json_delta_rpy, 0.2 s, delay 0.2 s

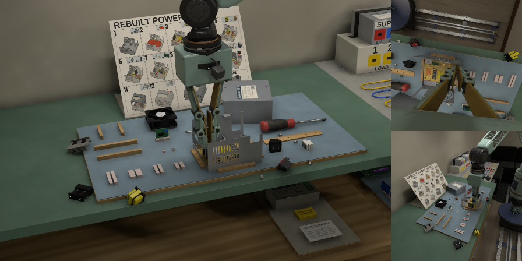R 753 600 96, -1 -2 -100, 41 91 -2, 7. Base. Camera -236 1515 816, 66 -59 -46, -68 -74 -3

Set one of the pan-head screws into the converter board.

{"arm": {"position": {"x": -0.5, "y": -0.5, "z": -8.5}, "rotation": {"roll": 0.1, "pitch": -0.1, "yaw": -0.2}, "grip": 0.03}}
